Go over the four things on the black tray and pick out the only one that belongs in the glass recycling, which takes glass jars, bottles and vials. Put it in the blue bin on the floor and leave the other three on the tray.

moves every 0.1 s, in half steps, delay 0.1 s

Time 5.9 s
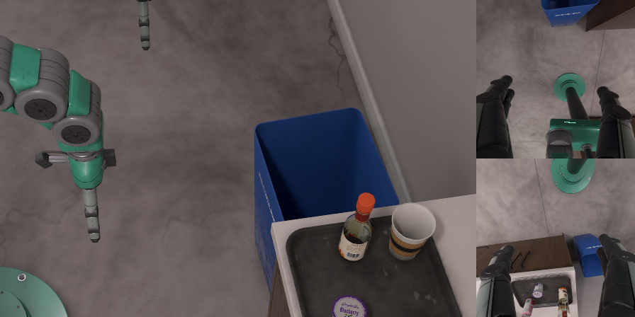C554 R444796442500600500491500600126t500425646i512574647m488574647e382718437 L456810569500600500509500400126t500575645i512426647m488426647e395728559

hold
R512500501500500496500t500506500i500494500m500494500
R528502504502500494500t500512500i500489500m500489500
R551506509501500488500t500511500i500489500m500489500
R573508511501500484500t500509499i500490499m500490499
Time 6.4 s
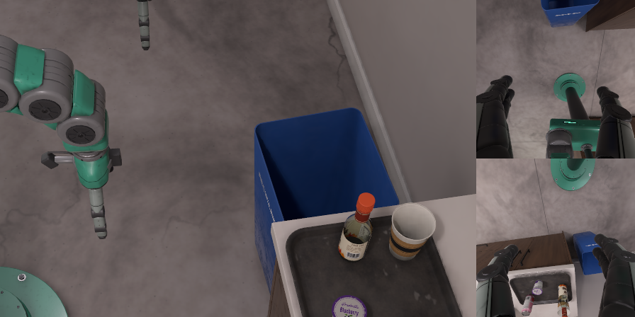C554 R449796443503600501491500600114t500434646i512565647m488565647e384718437 L456810569500600500509500400126t500575645i512426647m488426647e395728559

R589512514501500480500t500507500i500489500m500489500
R601516516502500476500t500506500i500489500m500489500
R605514515502500472500t500506500i500489500m500489500
R607512517502500472500t500506500i500496500m500496500
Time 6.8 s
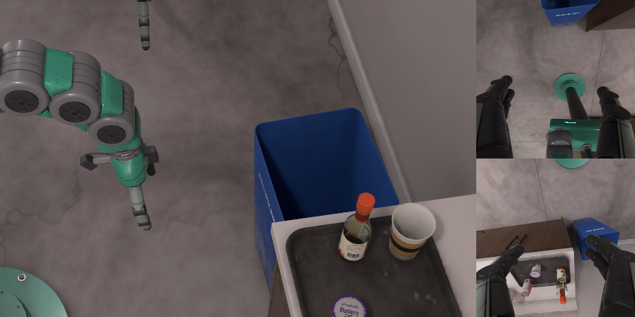C554 R466798446515599502491500600095t500442646i512554647m488554647e393722439 L456810569500600500509500400126t500575645i512426647m488426647e395728559

R607516517502500472500t500507500i500496500m500496500
R609516517502500472500t500501500i500499500m500499500
R607514517502498470500t500503501i500493500m500493500
R607516517502498470500t500500499i500498500m500498500
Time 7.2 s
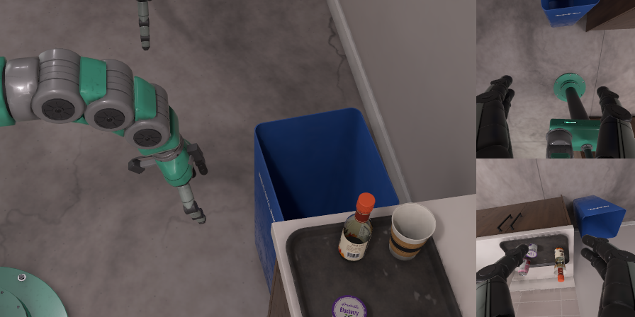C554 R492801450535594503491500600083t500448646i512548647m488548647e404727441 L456810569500600500509500400126t500575645i512426647m488426647e395728559

R609520515502500472500t500503500
R607520515502500472500t500510500i500494500m500494500
R607522515502500470500t500503500i500501500m500501500
R607522515502500470500
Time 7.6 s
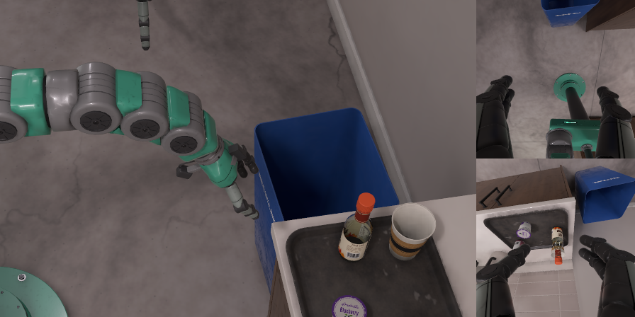C554 R516805454552585505490500599072t500454646i512543647m488543647e416734443 L456810569500600500509500400126t500575645i512426647m488426647e395728559

R607522515502500470500
R607526515502500470500
R599528514502500472500
R583528513502500476500
